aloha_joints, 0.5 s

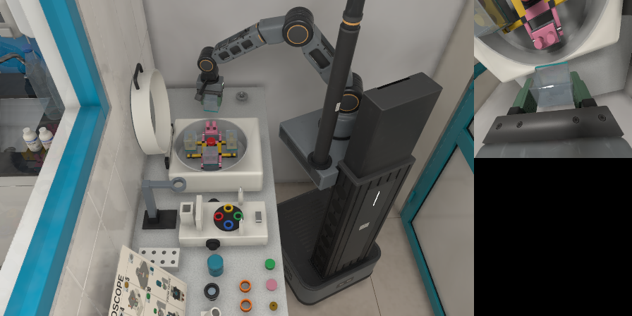R joints -56 33 90 0 57 -88, 343 415 222, 0 -1 -100, 58 81 0, 56. Torso joints 557. Base. Camera -785 834 1228, 60 -28 -75, -43 -90 0
[-0.973, 0.577, 1.571, -0.006, 0.997, -1.544, 0.59, 0.557, 0.000, 0.000, 0.000]

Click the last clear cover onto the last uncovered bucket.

[-1.075, 0.590, 1.592, 0.000, 0.963, -1.652, 0.49, 0.557, 0.000, 0.000, 0.000]
